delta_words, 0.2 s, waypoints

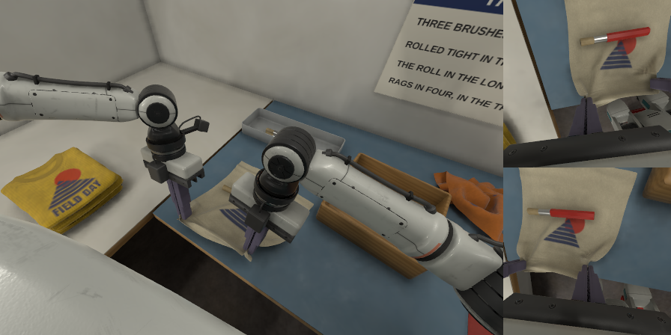R -1 468 198, -20 98 -8, 82 12 -57, 2. L -160 468 280, 0 98 -22, 84 -12 -53, 2. Base. Head 25 48. Camera 522, 0 74 67, 100 0 0

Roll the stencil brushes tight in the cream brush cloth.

R left 5 down 7 near 7 tipnear 1 tipleft 1 open 1 L left 6 down 7 near 8 tipnear 2 tipleft 1 open 2 B500500500 E501500
